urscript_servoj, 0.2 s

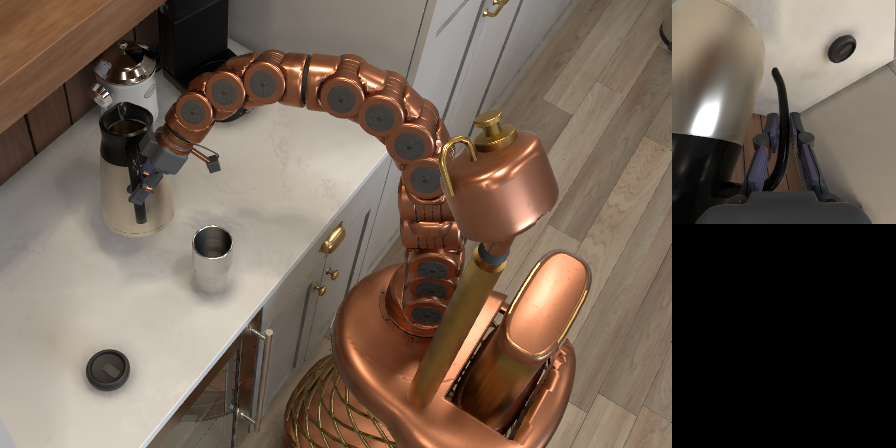R joints -25 5 9 20 11 19 -33, 574 269 256, 26 53 -81, -73 65 19, 15. Torso joints 587. Camera -116 947 1566, 22 -53 -82, -83 -54 12
servoj([-0.4291, 0.0940, 0.1496, 0.3564, 0.1938, 0.3292, -0.5758])
rq_move(216)
set_torso([0.587])

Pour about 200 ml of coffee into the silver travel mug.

servoj([-0.4876, 0.1047, 0.1145, 0.3357, 0.2345, 0.3362, -0.5193])
rq_move(254)
